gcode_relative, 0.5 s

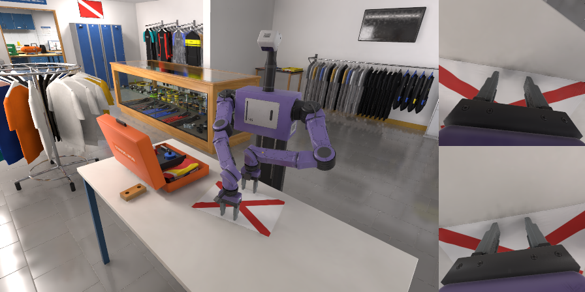R 574 67 24, -1 0 -100, 5 -100 0, 54. L 333 54 25, 0 0 -100, -5 100 0, 54. Base. Camera 1374 487 776, -78 -47 -41, -52 85 2

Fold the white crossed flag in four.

T1 G91 G1 X0.0 Y0.2 Z-7.3 A0.0 B0.0 C0.0 S43.3
T2 G91 G1 X0.2 Y-0.2 Z-8.3 A0.0 B0.0 C0.5 S43.4
